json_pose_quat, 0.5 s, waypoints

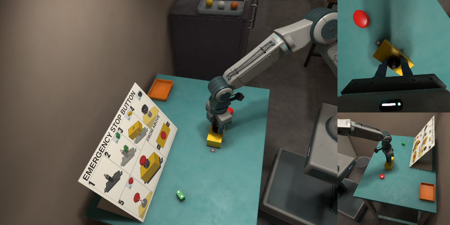R 536 250 70, 0 0 -100, -82 57 0, 37. Base. Camera 348 817 893, 38 -52 -77, -87 -48 -11
{"arm": {"position": [0.536, 0.250, 0.070], "rotation": [0.002, -0.464, 0.886, -0.001], "gripper": 0.037}, "base": [0.000, 0.000, 0.000]}

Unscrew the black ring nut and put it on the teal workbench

{"arm": {"position": [0.540, 0.251, 0.070], "rotation": [0.004, -0.853, 0.521, -0.007], "gripper": 0.027}}
